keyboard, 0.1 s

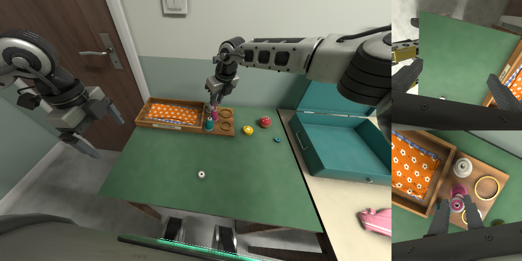R 84 343 450, -10 98 17, 87 0 49, 25. L -244 288 224, 10 99 -1, 14 0 99, 110. Base. Head 9 50. Camera 1238, 0 76 65, 100 0 0

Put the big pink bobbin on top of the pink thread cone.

R> f3 x6
